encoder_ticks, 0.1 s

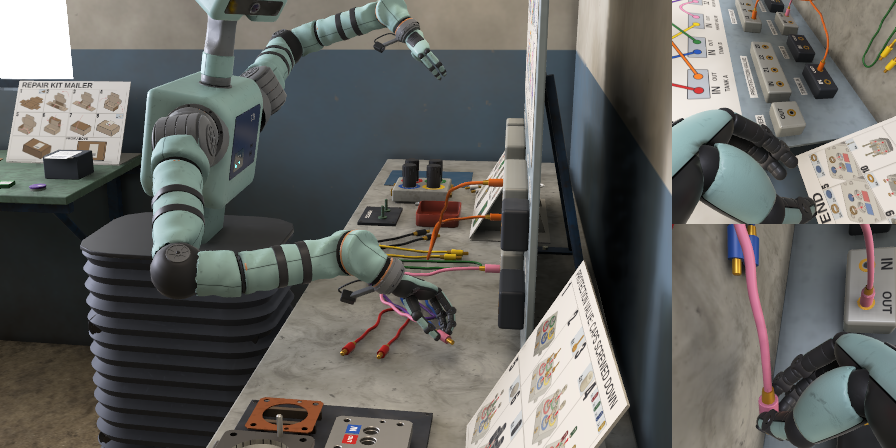R joints 17 59 -14 108 48 -50 -8, 549 -368 53, 50 -39 -77, 69 72 8, 8, tips 13 28 105, 19 50 106, 3 47 106. L joints 124 117 -97 99 -73 71 82, 474 458 388, 58 21 -79, -34 94 0, 27, tips 12 -20 104, 18 -59 105, 3 -59 106. Torso joints 211. Base. Camera 647 -1803 659, -18 94 -28, 98 18 -2
2245,2717,1884,3277,2595,1480,1958,8,13,28,105,19,50,106,3,47,106,3464,3382,944,3179,1222,2853,2986,27,12,-20,104,18,-59,105,3,-59,106,211,0,0,2048

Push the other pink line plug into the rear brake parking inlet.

2277,2861,1835,3262,2853,1601,1718,0,15,48,97,17,36,100,4,39,102,3462,3381,941,3180,1224,2849,2986,27,13,-20,104,18,-59,105,2,-60,106,212,0,0,2048
